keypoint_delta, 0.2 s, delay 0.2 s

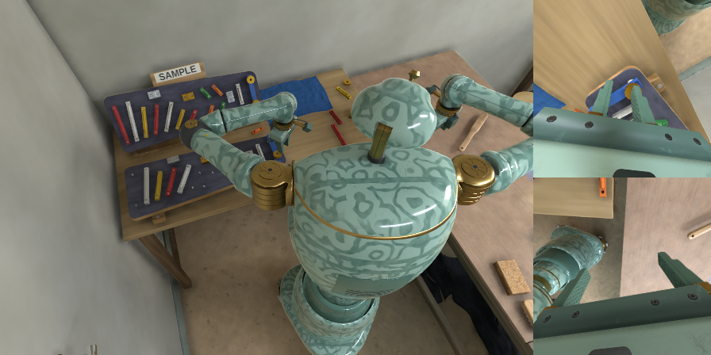R 526 945 773, -1 100 1, 83 0 56, 110. L 13 998 781, 0 100 0, -53 0 -85, 30. Base. Camera 1120, -4 84 54, 100 5 0

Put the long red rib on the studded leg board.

R500500500 L530499516514501494486501506 B500500500
